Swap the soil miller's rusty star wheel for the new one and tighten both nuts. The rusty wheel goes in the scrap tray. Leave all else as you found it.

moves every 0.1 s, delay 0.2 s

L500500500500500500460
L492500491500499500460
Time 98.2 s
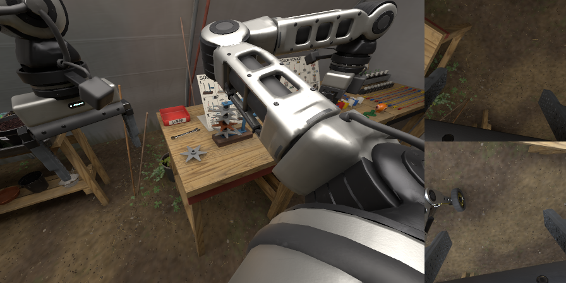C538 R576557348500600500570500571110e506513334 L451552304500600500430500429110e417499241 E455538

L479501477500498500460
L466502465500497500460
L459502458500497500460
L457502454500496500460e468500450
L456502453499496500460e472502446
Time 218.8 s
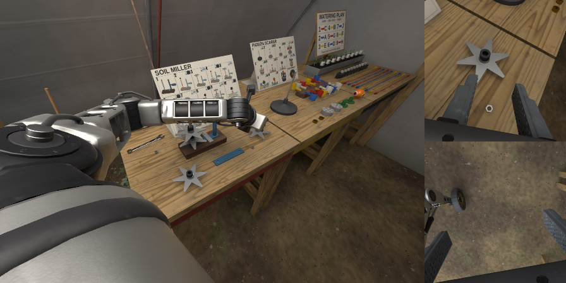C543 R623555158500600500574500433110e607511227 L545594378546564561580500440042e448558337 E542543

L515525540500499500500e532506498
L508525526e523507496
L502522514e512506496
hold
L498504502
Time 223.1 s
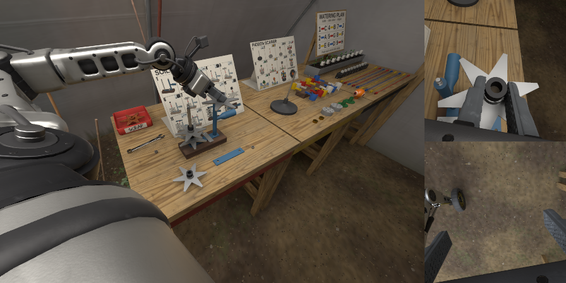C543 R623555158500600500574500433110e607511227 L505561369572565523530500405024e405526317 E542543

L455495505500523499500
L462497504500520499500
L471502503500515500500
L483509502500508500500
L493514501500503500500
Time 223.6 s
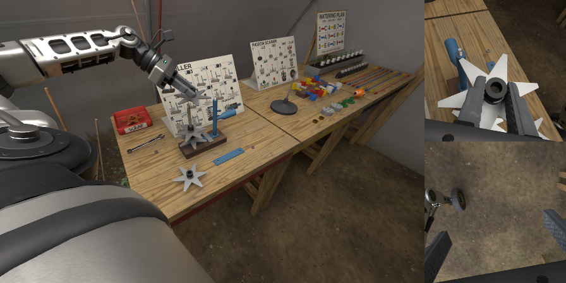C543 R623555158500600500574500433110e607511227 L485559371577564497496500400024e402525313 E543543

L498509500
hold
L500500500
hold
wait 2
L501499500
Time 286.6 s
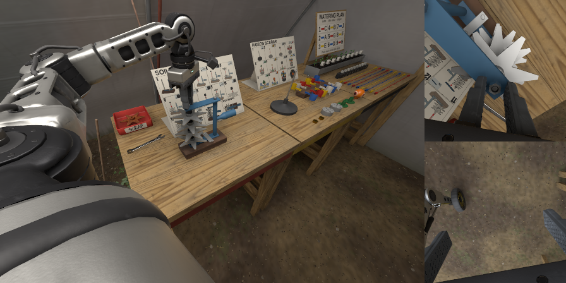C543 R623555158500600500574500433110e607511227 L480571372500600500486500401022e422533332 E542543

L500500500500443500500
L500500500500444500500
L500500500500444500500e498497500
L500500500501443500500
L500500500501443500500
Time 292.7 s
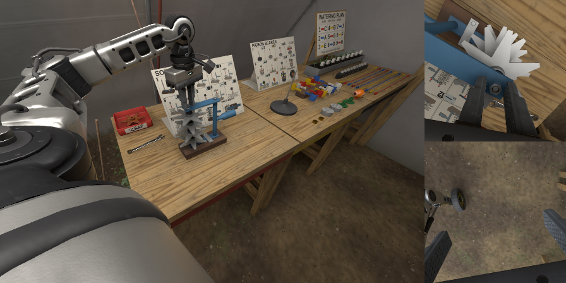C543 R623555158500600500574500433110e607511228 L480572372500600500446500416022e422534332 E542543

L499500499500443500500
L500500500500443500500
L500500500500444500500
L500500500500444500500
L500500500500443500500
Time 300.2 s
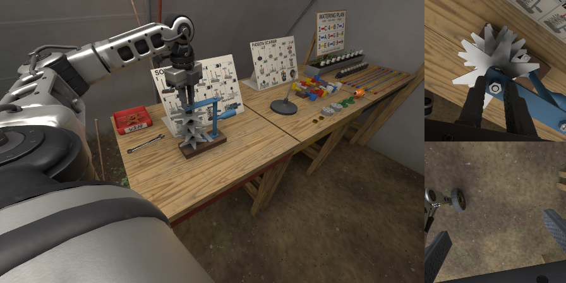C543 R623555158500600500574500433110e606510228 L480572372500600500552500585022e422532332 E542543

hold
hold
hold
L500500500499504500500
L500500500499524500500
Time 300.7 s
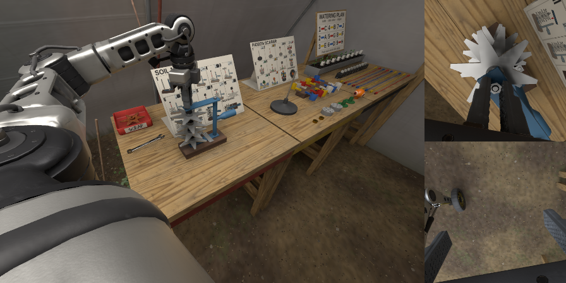C543 R623555158500600500574500433110e606510228 L480572372500600501525499597012e422533332 E542543

L500500500500546500500
L500500500500555500500
L500500500500556500500
L500500500500557500500
L500500500500557500500
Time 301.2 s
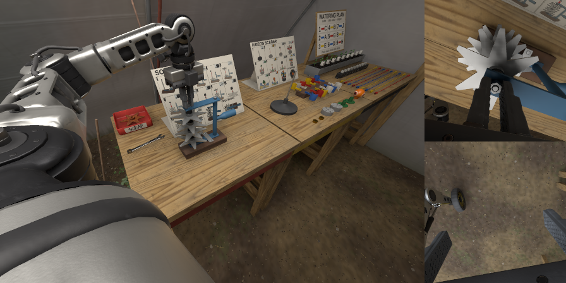C543 R623555158500600500574500433110e606510228 L480572372500600500581500558012e422533332 E542543

L500500500500557500500e498497500
Re501504501 L500500500500557500500
L500500500500556500500
L500500500500556500500
L500500500500557500500
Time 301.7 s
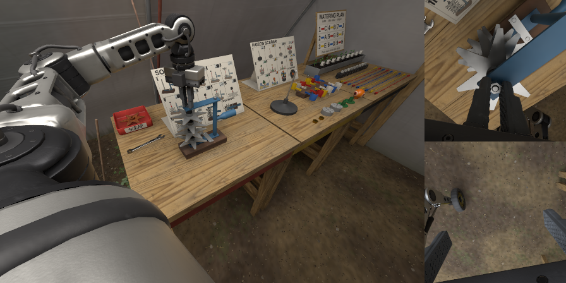C543 R623555158500600500574500433110e607510228 L480572372500600500589500455012e422532332 E543543

L501500500500557500500
L501500500500557500500
L501500500500557500500
L501500500500557500500
L501500499500557500500
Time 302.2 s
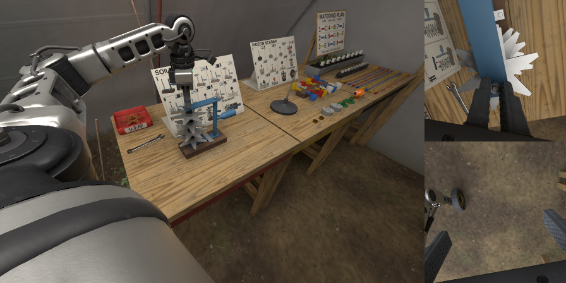C543 R623555158500600500574500433110e607511227 L480572372500600500501500400012e422533332 E543543

L501500499499557500500e499497501
L501500499499557500500
L501500499500556500500
L500500499500556500500
L500500499499557500500
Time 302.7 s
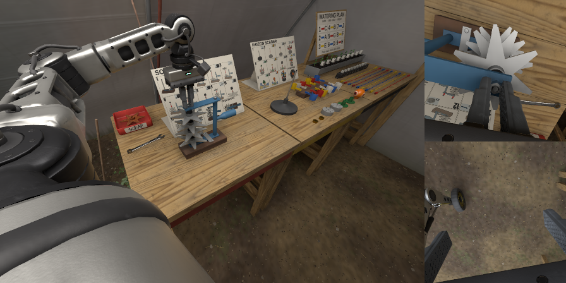C543 R623555158500600500574500433110e607511227 L480572372500600501412500453012e422532332 E543543

L500500499499557500500
L500500499500557500500
L500500499500553500500
L500500499500532501500
L500500499500511501500
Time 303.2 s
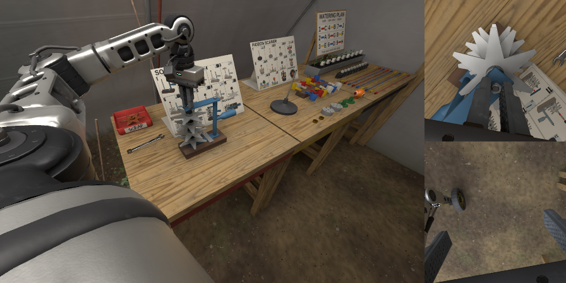C543 R623555158500600500574500433110e607511227 L480572372501600501417500556012e422533332 E542543

hold
hold
L500500499499499500510
hold
L500500500500500500500
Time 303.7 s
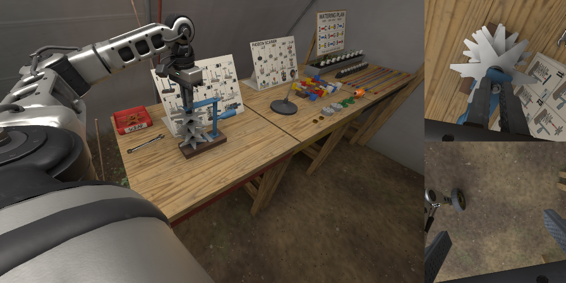C543 R623555158500600500574500433110e607511227 L480572372500600501429500571012e422533332 E542543

hold
L500500500500496500500
L500500500500475500500
L500500500500454500500
L500500500500445500500
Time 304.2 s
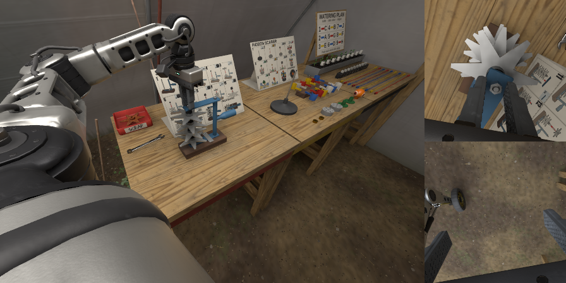C543 R623555158500600500574500433110e607511227 L480572372500600500424500565022e422533332 E542543

L500500500500444500500e498497500
L500500500500443500500
L500500500500443500500
L500501500500443500500
L500500500500443500500
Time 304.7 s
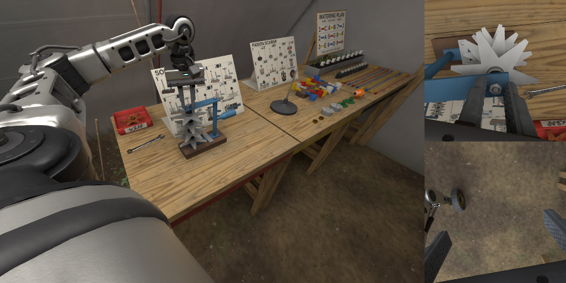C543 R623555158500600500574500433110e607511227 L480572372500600500406500466022e422532332 E542543

L500500500500444500500
L500500500500444500500
L500500500500443500500
L500500500501443500500
L500500500501443500500
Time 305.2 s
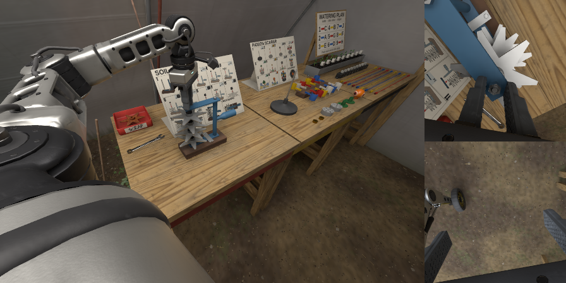C543 R623555158500600500574500433110e607511227 L480572372500600500486500401022e422533332 E542543

L500500500500443500500e498497500
L500500500500444500500
L500499500500444500500
L499500500500443500500
L500500500500443500500
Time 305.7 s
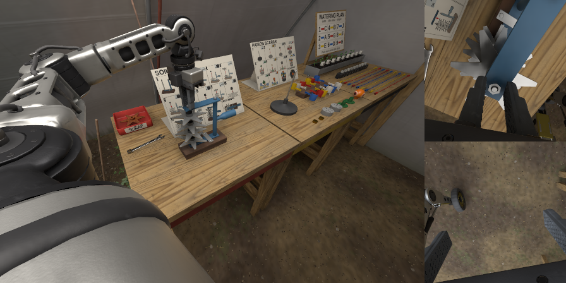C543 R623555158500600500574500433110e607511227 L480572372500600500587500451022e422533332 E542543

L500500500500443500500
L500500500500443500500
L500500500500444500500
L500500500500444500500
L500500500500443500500
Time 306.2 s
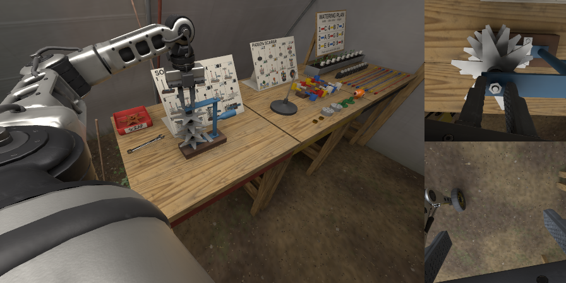C543 R623555158500600500574500433110e607511227 L480572372500600500589500546022e422533332 E542543

L500500500500447500500
L500500500500468500500
L500500500500489500478
hold
hold
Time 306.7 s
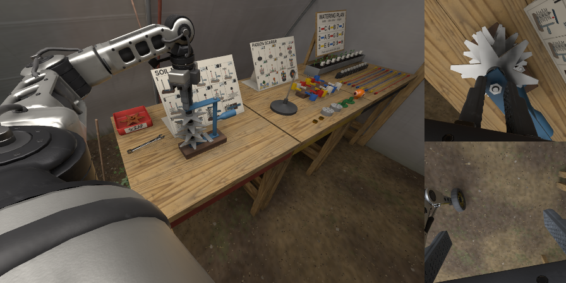C543 R623555158500600500574500433110e607511227 L480572372500600500526500597022e422533332 E542543

hold
L500500500500504500500
L500500500500525500500e499497500
L500500500500546500500
L500500499500555500500
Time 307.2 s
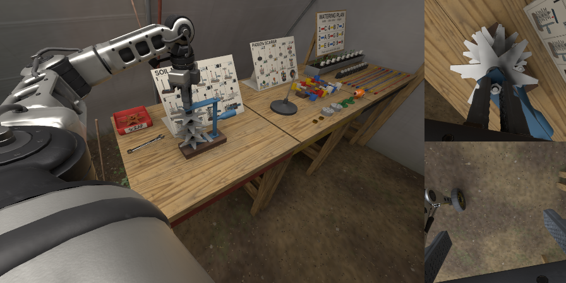C543 R623555158500600500574500433110e607511227 L480572372500600500533500594012e422534332 E542543

L500500499500557500500
L500500499500557500500
L500500499500557500500
L500500499500557500500
L500500499500557500500
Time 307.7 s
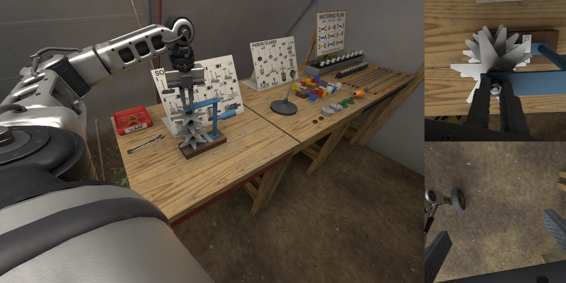C543 R623555158500600500574500433110e607511227 L480573372500600500598500518012e422533332 E542543

L500500499500557500500
L500500499500557500500
L500500499500557500500e499497501
L500500499500557500500
L500500499500557500500
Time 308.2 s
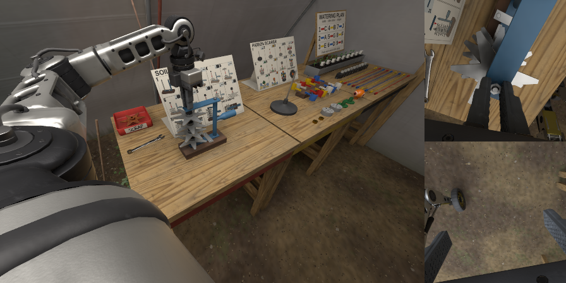C543 R623555158500600500574500433110e607511227 L480572372500600500552500414012e422533332 E542543

L500500499500557501500
L500500500500557501500
L500500500500557500500
L500500500500557500500
L500500500500557500500
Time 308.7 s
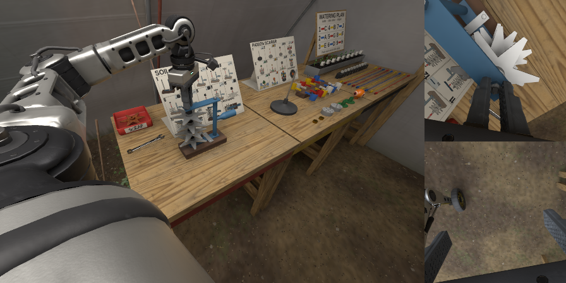C543 R623555158500600500574500433110e607511227 L480572372500600500457500410012e422533332 E542543

L500500500500557500500
L500500500500556500500
L500500500500556500500e499497501
L500500500500553501500
L500500500500534501500
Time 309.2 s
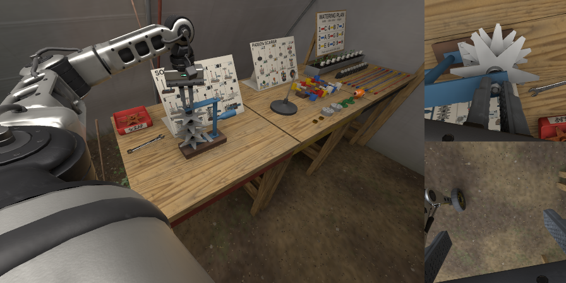C543 R623555158500600500574500433110e607511227 L480572372500600500400500496012e422533332 E542543

hold
hold
L500500500500501500500
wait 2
L500500500500500500513
hold
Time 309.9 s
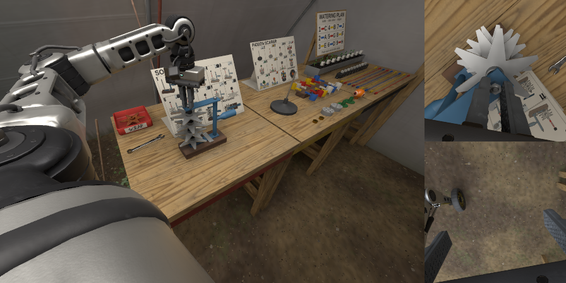C543 R623555158500600500574500433110e607511227 L480572372500600500406500535014e422533332 E542543

hold
hold
L500498500
L499487500500498500500
L496478502500493500508
L490481506500480499500
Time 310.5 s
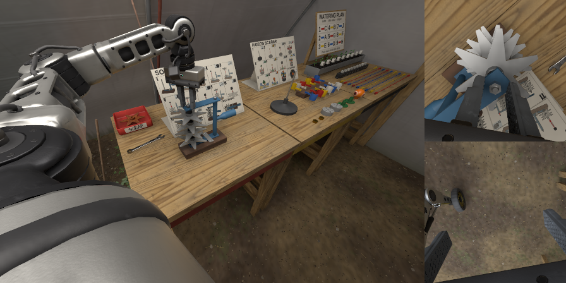C543 R623555158500600500574500433110e607511227 L480572372500600500406499535027e422532332 E542543

L483489509500467500500
L478494511500458500500
L476495513500454500500
L476496513500453500500
L476496513500452500500
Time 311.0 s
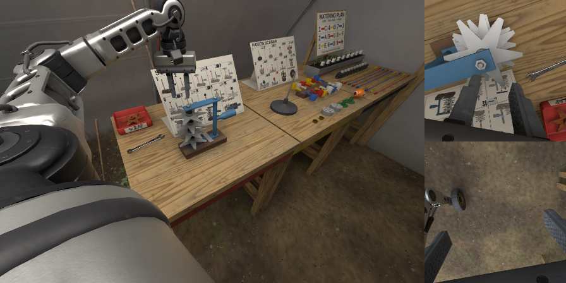C543 R623555158500600500574500433110e607511227 L473564375500600500401500489035e421531331 E543543

L475495513500452500500
L476495513500453500500
L476496513500453500500
L476496513500452500500
L476495513501452500500
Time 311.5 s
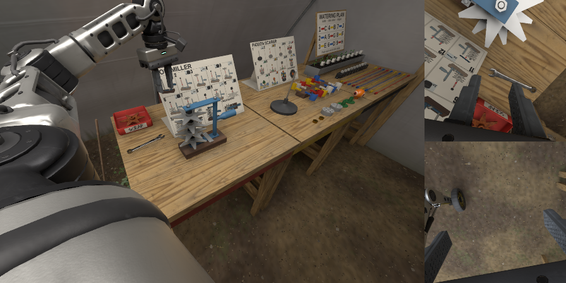C543 R623555158500600500574500433110e607511227 L459561383500600500448500414035e418531329 E543543

L476495513501454501500
L478496511500458501500
L482497509500464500500
L490498506500479500500
L497499502500493500500
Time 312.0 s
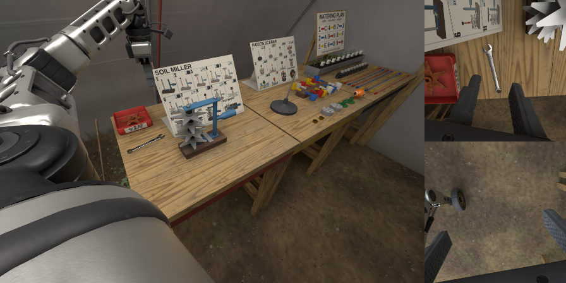C543 R623555158500600500574500433110e607511227 L446559390500600500534500406035e418530329 E543543

hold
L500500500
B501500499
B509500489
B522499472
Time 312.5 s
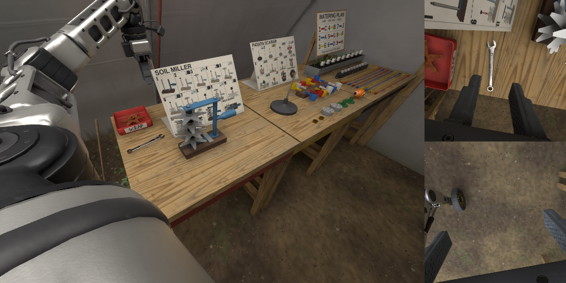C543 R623555158500600500574500433110e607511227 L443558391500600500552500414035e418530329 E543543

R502501501 L504501502 B533499458
R502501501 B537499454
B531499462
B517499479
hold
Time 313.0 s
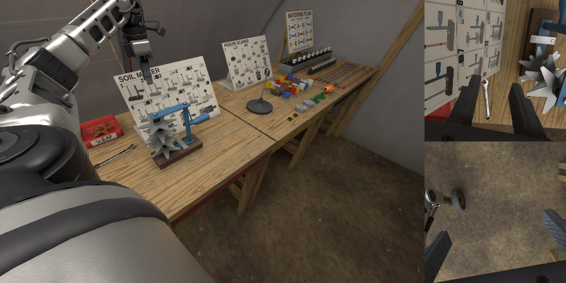C543 R623555158500600500574500433110e605511227 L444558391500600500551500414035e415530326 E542543

R498499499 L496499498
hold
hold
R501501500
hold
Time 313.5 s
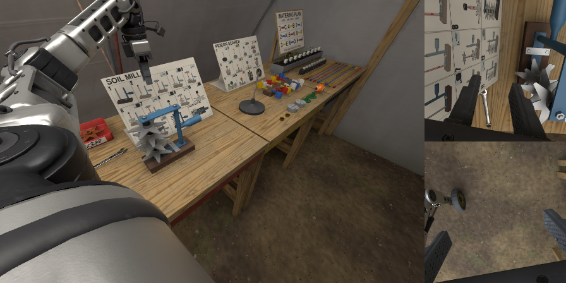C543 R623555158500600500574500433110e607511227 L443558391500600500551500414035e418530329 E543543

hold
hold
L491509493500483500500
L481518486500465500500
L474522481500456500500
L473524479500452500500
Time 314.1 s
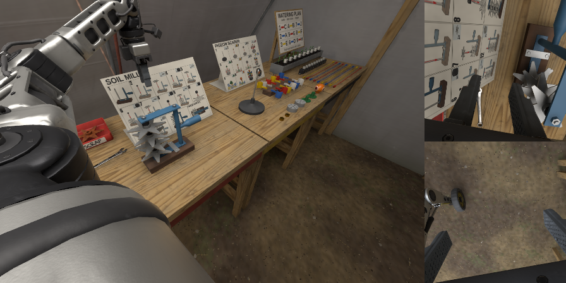C543 R623555158500600500574500433110e606511227 L441561389500600500566500425035e416530328 E542543

L473525479500450500500
L473525479500450500500
L473525479500449499500e481493474
L473525479500449499500e483495473
L473525480500450500500e486494475
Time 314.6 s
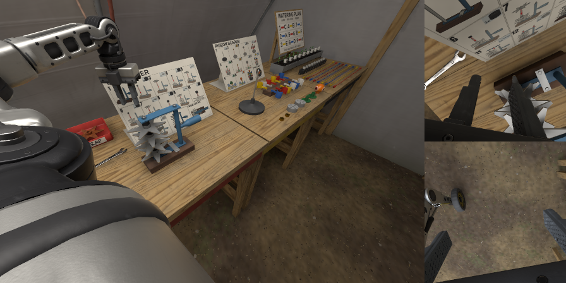C543 R623555158500600500574500433110e607511227 L424576377500600500598500518035e399525309 E543543

L472524480499450500500e489492478
L473524479500450500500e490493478
L473525479500450500500e491495478
L473525479500449500500e493495481
L473525479499449500500e495494484
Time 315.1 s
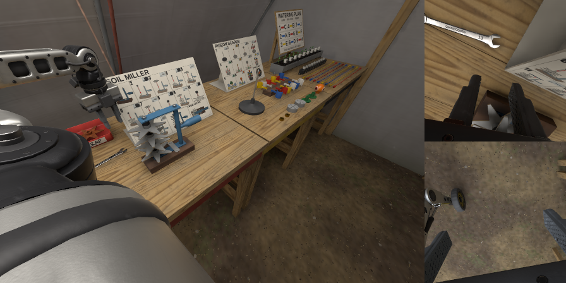C543 R623555158500600500574500433110e607511227 L409590365500600500541500591035e393522296 E543543

L473525479500450500500e495497484
L473525479500450500500
L473524480500451500500
L475524482500455500500e498499492
L483523487500468500500e499503498
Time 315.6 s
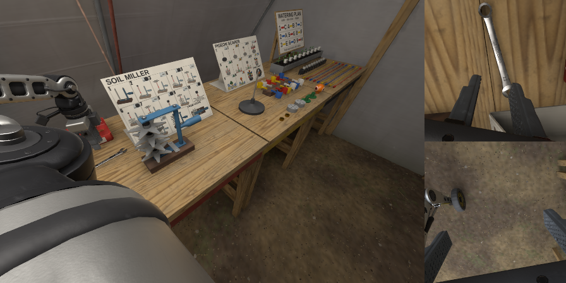C543 R623555158500600500574500433110e607511227 L394605353500600500447500585035e390520288 E543543

L491521493500483500500e500504502
L496513497500493501500e500504503
hold
L501500500500500500500
hold
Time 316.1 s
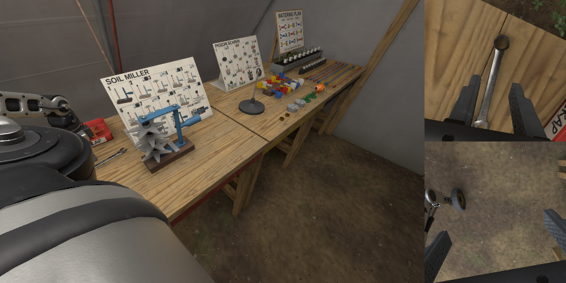C543 R623555158500600500574500433110e607511227 L389613349500600500423500563035e390521287 E542543

L500502500
L499513499
L499524499
L500525499
L500520499
L499510500
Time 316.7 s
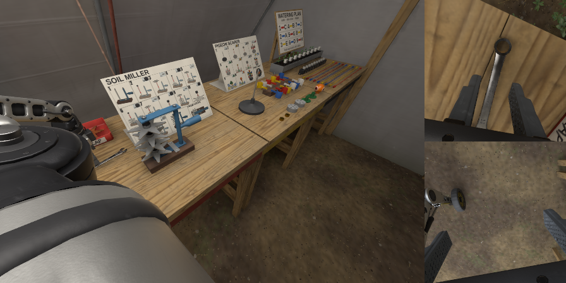C543 R623555158500600500574500433110e607511227 L389619349500600500423500563035e390523290 E542543

L500503500500500500466
hold
hold
hold
L500497500
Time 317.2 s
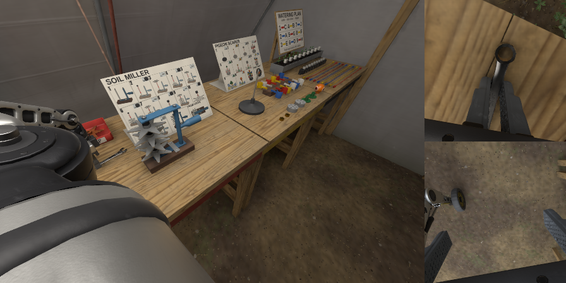C543 R623555158500600500574500433110e607511227 L389624349500600500423500563012e391524292 E542543

L500483500e497497490
L502466499500502500500
L507453498500507500500
L513446496500512500500
L517443495500516500500e499482478
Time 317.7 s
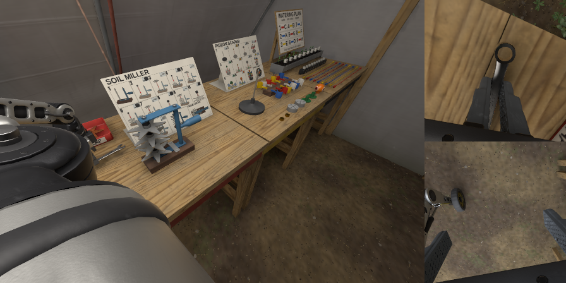C543 R623555158500600500574500433110e607511227 L390614349500600500425500566012e390520286 E543543

L519441494499518499500e499487478
L520440494499519499500e501486483
L521442494500519500500e502487487
L528451493500515500500
L534462492500511499500
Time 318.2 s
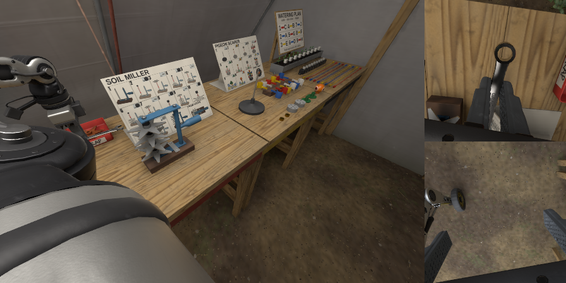C543 R623555158500600500574500433110e607511227 L398585346500600500446500584012e390512277 E542543

L536478492499507499500
L535493493
L524508496
L511517498e498506503
L503513499
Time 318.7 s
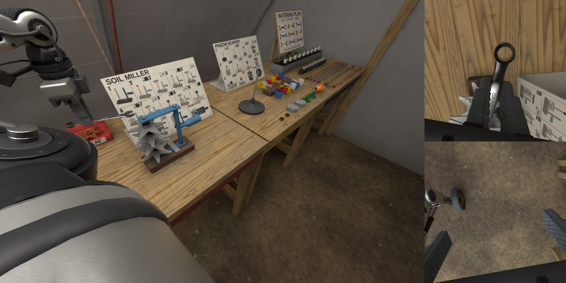C543 R623555158500600500574500433110e607511227 L416567342499600500462500593012e391507275 E542543

L501504500
hold
hold
L502500502
L504500504
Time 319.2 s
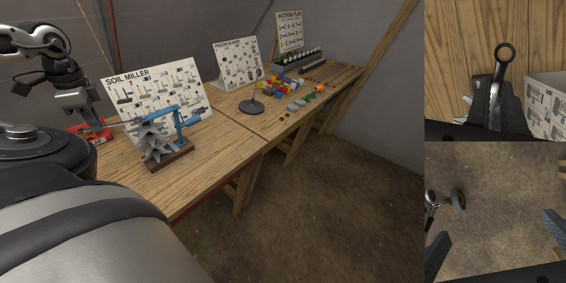C543 R623555158500600500574500433110e607511227 L419572341500600500462500593012e391509276 E542543

L504499505500502500500
L503499506501503500500
L502500506500503500500
L502500506500503500500
L502500506500503500500
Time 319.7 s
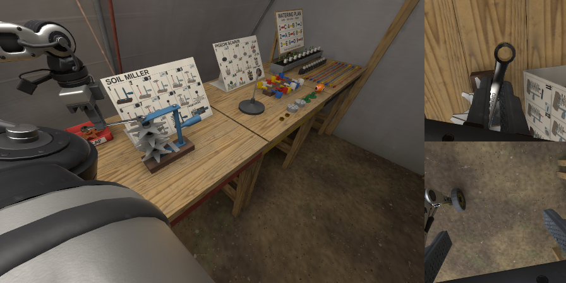C543 R623555158500600500574500433110e607511227 L420572344500600500466500594012e391509279 E542543

L502500505500503500500
hold
hold
hold
L497500514501514500500
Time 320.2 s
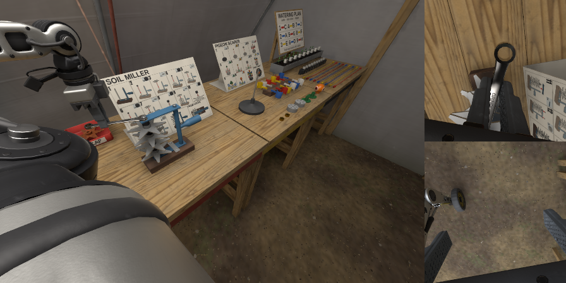C543 R623555158500600500574500433110e607511227 L421572346500600500470500595012e391509281 E542543

L495500527501528500500
L498500533500533500500
L502499534501533500500e505514529
L506499533502533500500e507514529
L510499533502534499500e509513529
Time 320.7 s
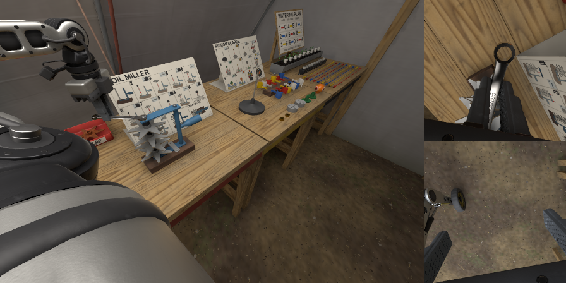C543 R623555158500600500574500433110e607511228 L420572357500600498509502600012e392512289 E543543

L515499531502534499500e511514530
L517500529502532499500
L513500519502520499500
hold
hold
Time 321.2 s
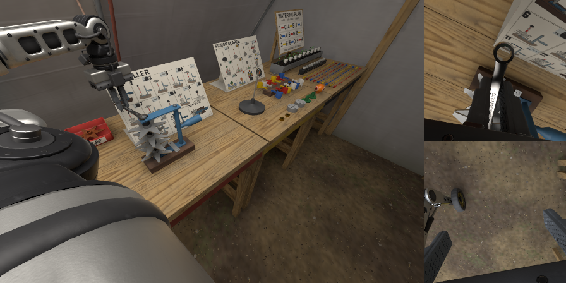C543 R623555158500600500574500433110e607511228 L425572371500600498563502578012e398520305 E543543

L503499504502502499500
hold
hold
L501499502502499499500
L500499500502497499500
L498500499501496500500
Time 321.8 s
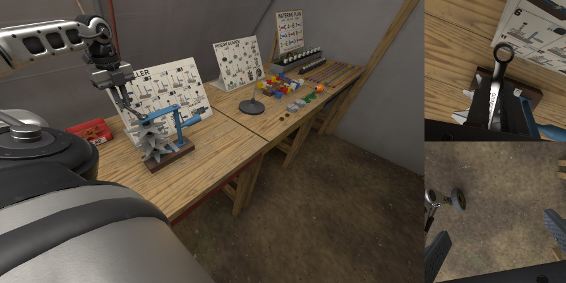C543 R623555158500600500574500433110e607511228 L426572372500600499564501576012e398520306 E543543

L495500499500496500500
L493500500500496500500
L492500500500496500500
L490500500500496500500
L489499500500496500500
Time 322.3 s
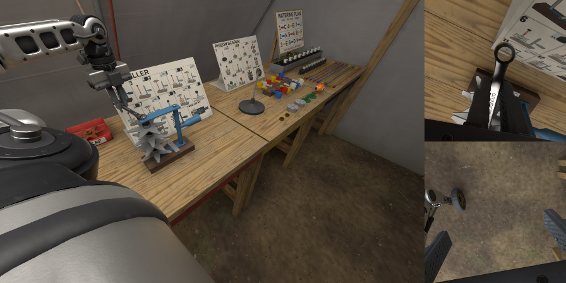C543 R623555158500600500574500433110e607511227 L423572371500600500560500580012e397519304 E543543

hold
L498500500
hold
hold
L494500485500485500500
L488500469500470500500
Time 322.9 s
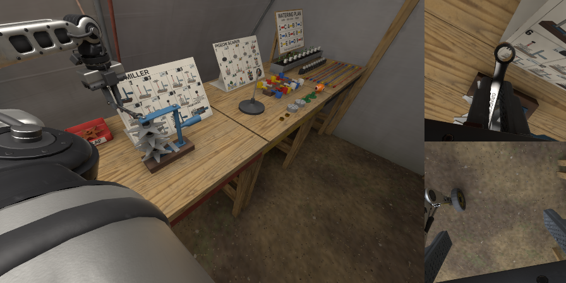C543 R623555158500600500574500433110e607511227 L420572371500600500556500583012e397519303 E542543

L488499462500466500500e488487463
L494499462500466500500e490489463
L500500462499465499500e493489465
L504500462499465499500e496488467
L509499463499466500500e498488469
